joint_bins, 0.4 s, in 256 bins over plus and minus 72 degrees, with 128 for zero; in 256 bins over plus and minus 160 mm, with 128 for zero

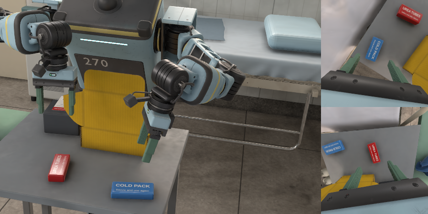R joints 134 7 -87 70 96 -94 54, 584 -1 193, 10 2 -99, 16 -99 -1, 73. L joints 112 39 -61 74 85 -98 -35, 634 264 144, 10 -25 -96, -93 -38 1, 81. Torso joints 346. Base. Camera 1632 490 762, -88 -17 -44, -21 98 5

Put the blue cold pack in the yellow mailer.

115 131 120 135 117 144 129 163 120 123 123 121 126 137 112 187 127 128 128 128
